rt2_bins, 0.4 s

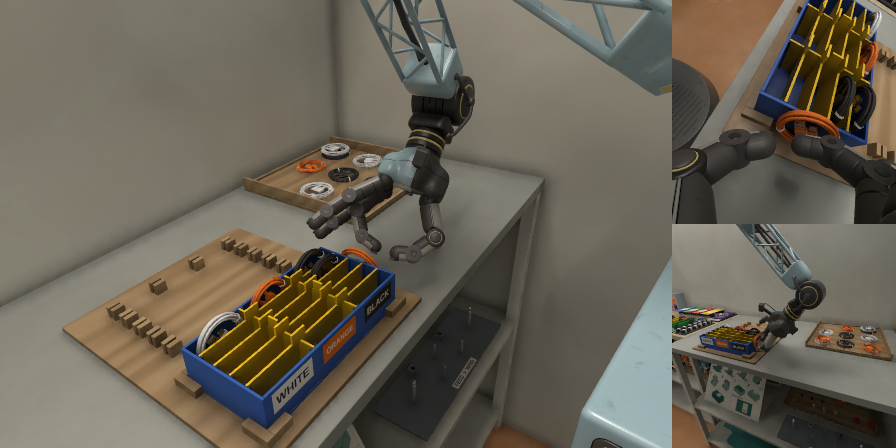R 530 -22 928, -10 71 -70, 88 39 27, 13, tips 0 -20 158, 30 114 165, 0 17 160, -30 111 167. Base. Camera 136 476 1339, 62 -62 -49, -73 -68 -5

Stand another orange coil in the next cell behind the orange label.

0 134 132 141 107 99 176 233 128 128 128 128 131 126 128 128 127 128 133 124 128 128 128
